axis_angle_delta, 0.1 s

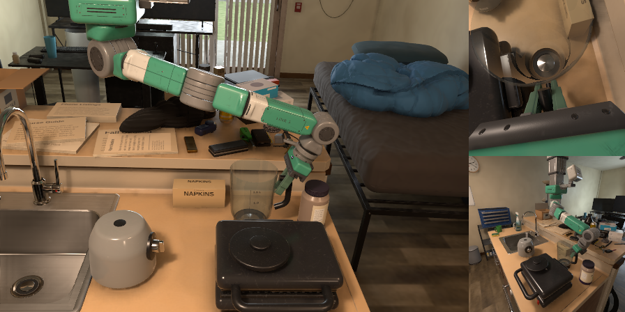R 509 -247 145, -45 0 -89, 0 100 0, 18. Base. Camera 296 -1264 801, 6 88 -48, 100 -4 5

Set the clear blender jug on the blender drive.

position: 0.0 -0.1 1.5; gripper: 0.0
base: 0.0 0.0 0.0
